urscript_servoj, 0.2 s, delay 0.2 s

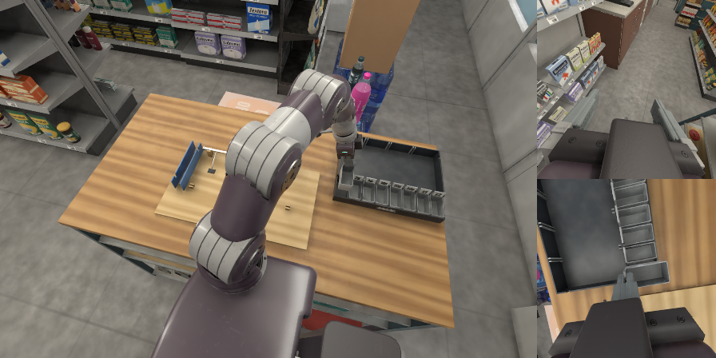R joints 109 43 37 60 -31 38 94, -172 -635 994, -34 0 -94, -1 100 1, 3. L joints 64 -9 44 129 -61 -51 16, 336 411 1183, 85 18 -50, 21 -98 0, 94. Torso joints 854. Base. Head -75 58. Camera -44 -68 1716, 14 -51 -85, -97 -26 0
servoj([1.9081, 0.7500, 0.6408, 1.0435, -0.5419, 0.6659, 1.6439]) # right
rq_move(247) # right
servoj([1.1214, -0.1545, 0.7615, 2.2590, -1.0650, -0.8964, 0.2742]) # left
rq_move(0) # left
set_torso([0.854])
set_base([0.000, 0.000, 0.0000])
set_head([-1.3114, 1.0148])

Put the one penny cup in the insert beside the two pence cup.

servoj([1.9103, 0.8390, 0.6575, 0.9883, -0.5801, 0.6206, 1.6882]) # right
rq_move(255) # right
set_base([0.000, 0.000, 0.0001])
